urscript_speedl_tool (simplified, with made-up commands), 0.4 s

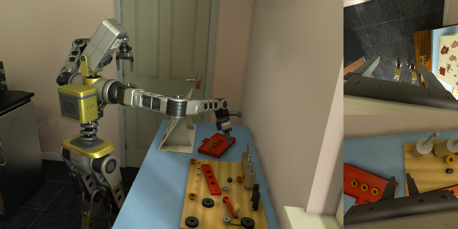R 319 639 1338, 32 95 -2, 3 -2 -100, 28. L -312 399 1927, 0 100 0, 85 0 -53, 110. Base. Camera 1626, 1 35 94, 100 -3 0

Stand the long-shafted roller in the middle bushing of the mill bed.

right: speedl(in_tool([0.119, 0.164, -0.026, -0.08, 0.39, 0.30]), a=5)
right: rq_move(189)
left: speedl(in_tool([0.000, 0.000, 0.000, 0.00, 0.00, 0.00]), a=5)
left: rq_move(0)
set_base([0.000, 0.000, 0.000])
